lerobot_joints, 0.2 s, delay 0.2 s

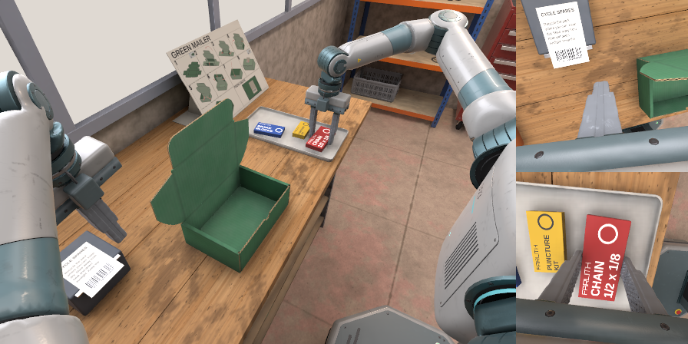R joints 123 62 -124 116 -78 80 -38, 517 -377 20, 0 0 -100, -100 6 0, 58. L joints 115 44 -96 79 114 -98 35, 658 305 193, -1 -17 -99, -3 -99 17, 0. Torso joints 558. Base. Camera 294 458 606, 37 -65 -66, -87 -49 0
{"right_j1.pos": 123.5, "right_j2.pos": 61.8, "right_j3.pos": -124.0, "right_j4.pos": 116.1, "right_j5.pos": -78.0, "right_j6.pos": 80.2, "right_j7.pos": -37.8, "right_grip.pos": 45, "left_j1.pos": 115.0, "left_j2.pos": 43.8, "left_j3.pos": -96.5, "left_j4.pos": 78.5, "left_j5.pos": 113.7, "left_j6.pos": -98.5, "left_j7.pos": 35.5, "left_grip.pos": 0, "t1.pos": 557.6, "forward.pos": 0.0, "left.pos": 0.0, "turn_left.pos": 0.0}

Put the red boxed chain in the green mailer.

{"right_j1.pos": 127.0, "right_j2.pos": 55.3, "right_j3.pos": -119.2, "right_j4.pos": 115.1, "right_j5.pos": -70.9, "right_j6.pos": 83.7, "right_j7.pos": -47.5, "right_grip.pos": 43, "left_j1.pos": 114.9, "left_j2.pos": 43.9, "left_j3.pos": -96.5, "left_j4.pos": 78.5, "left_j5.pos": 113.6, "left_j6.pos": -98.4, "left_j7.pos": 35.4, "left_grip.pos": 0, "t1.pos": 558.1, "forward.pos": -0.1, "left.pos": 0.0, "turn_left.pos": 0.0}
